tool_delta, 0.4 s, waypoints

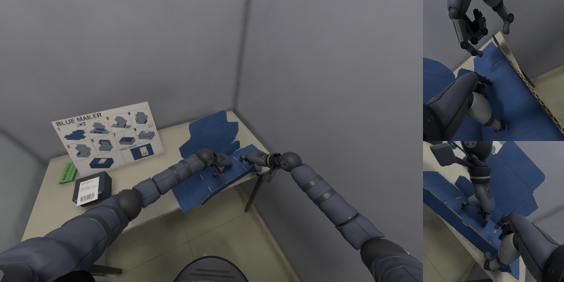R 176 617 408, -12 98 13, -67 -17 72, 41, tips 15 10 116, 15 87 120, 6 44 74, -10 40 66, -22 39 60. L 61 689 436, -4 100 7, -82 1 -57, 65, tips 16 9 123, 14 -99 125, 6 -44 75, -10 -40 66, -21 -39 60. Base. Camera 704, 0 73 69, 100 0 0

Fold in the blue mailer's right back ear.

R441505483492503506509t501493509i500504505m500500500r500500500l500500500 L515500507499501501485t503498500i501505501m500500500r500500499l500500500 B500500500
